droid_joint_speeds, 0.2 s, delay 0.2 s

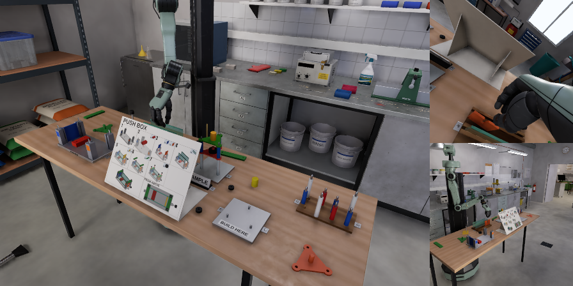R joints -87 1 117 -24 -97 43, 173 434 159, -8 -7 -99, 81 58 -10, 10, tips 20 41 149, 31 71 150, 8 71 150, -13 49 79. Torso joints 822. Base. Camera 260 1666 734, -24 -84 -49, -96 26 2

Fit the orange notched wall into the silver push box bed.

[0.00, 0.00, -0.01, 0.00, 0.01, 0.00, 0.91, 0.000, 0.000, 0.000, 0.000, 0.000, 0.000, 0.000, 0.000, 0.000, 0.000, 0.000, 0.000, 0.000, 0.000, 0.000, 0.00]
